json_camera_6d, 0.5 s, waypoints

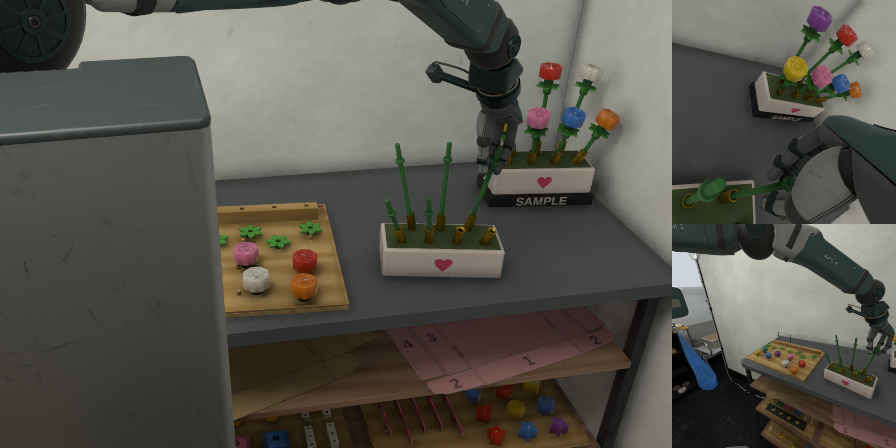R 249 -94 1128, -12 91 39, 63 -23 74, 14, tips 16 31 124, 24 57 126, 7 62 125. Base. Camera 669, 2 -86 -51
{"arm": {"position": [0.249, -0.094, 1.128], "rotation": [-0.764, -0.335, 0.552, 0.634, -0.229, 0.739], "gripper": 0.014, "thumb": [0.016, 0.031, 0.124], "index": [0.024, 0.057, 0.126], "middle": [0.007, 0.062, 0.125]}, "base": [0.000, 0.000, 0.000]}

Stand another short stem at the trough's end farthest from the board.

{"arm": {"position": [0.246, -0.150, 1.103], "rotation": [-0.774, -0.327, 0.542, 0.622, -0.236, 0.747], "gripper": 0.025, "thumb": [0.015, 0.027, 0.124], "index": [0.024, 0.066, 0.125], "middle": [0.006, 0.067, 0.125]}, "base": [0.000, 0.000, 0.000]}
